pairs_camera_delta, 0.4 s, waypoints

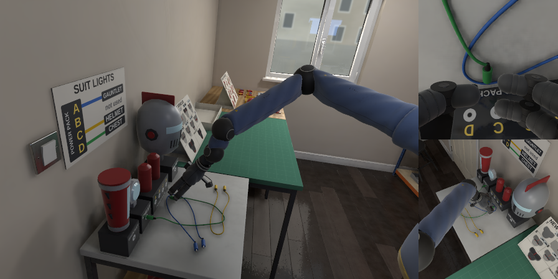R -136 223 1092, -58 66 47, -39 29 -88, 16, tips 0 -20 158, 15 19 160, -15 18 160. Base. Camera 707, 8 -91 -41

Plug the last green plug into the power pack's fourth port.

position x=-7 y=+5 z=+5 rotation rx=-1.7 ry=-1.5 rz=+2.5 grip=+1 thumb thumb_x=+0 thumb_y=+0 thumb_z=+0 index index_x=+0 index_y=+0 index_z=+0 middle middle_x=+0 middle_y=+0 middle_z=+0 | base forward=+0 left=+0 turn_left=+0.0
